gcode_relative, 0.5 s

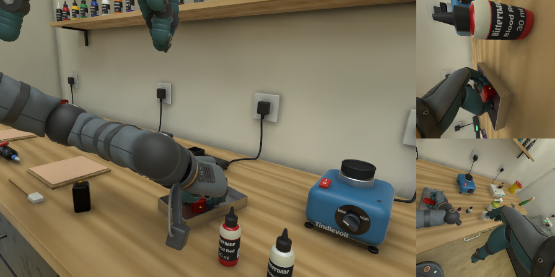R 380 46 309, 0 0 -100, 100 0 0, 96, tips 15 -12 123, 21 106 124, 4 106 125, -13 107 122, -28 104 102. L 500 290 22, -16 70 -70, -97 -22 1, 38, tips 15 -21 124, 23 -74 125, 6 -73 125, -10 -40 66, -22 -39 59. Camera 448 -190 286, 14 95 -27, 99 -13 5

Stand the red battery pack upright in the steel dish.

T2 G91 G1 X0.6 Y-0.2 Z-0.2 A0.0 B0.0 C0.0 S9.9
T2 M100 (thumb) 2.2 -19.4 -6.2
T2 M100 (index) -1.1 13.4 -3.1
T2 M100 (middle) 0.3 13.2 -3.2
T2 M100 (ring) 0.0 0.4 -3.2
T2 M100 (little) 1.0 0.0 -2.5
